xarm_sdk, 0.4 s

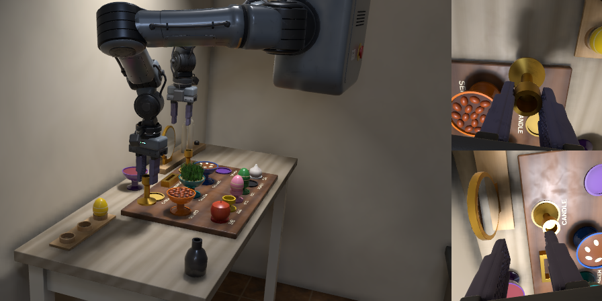R 506 -216 193, 0 0 -100, -99 -15 0, 41. L 397 189 130, 0 0 -100, 100 -5 0, 30. Base. Camera -281 1340 634, 35 -89 -30, -92 -38 7
right.set_servo_cartesian([506.0, -215.6, 193.1, 179.7, 0.1, -81.2])
right.set_gripper_position(370)
left.set_servo_cartesian([397.3, 189.4, 129.7, -179.9, -0.2, 86.9])
left.set_gripper_position(268)
base.move(0.0, 0.0, 0.0)

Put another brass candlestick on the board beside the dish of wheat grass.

right.set_servo_cartesian([567.6, -239.9, 187.8, 180.0, 0.1, -86.4])
right.set_gripper_position(288)
left.set_servo_cartesian([429.2, 105.9, 128.7, -180.0, -0.1, 86.9])
left.set_gripper_position(223)
base.move(-0.2, 0.0, 0.0)
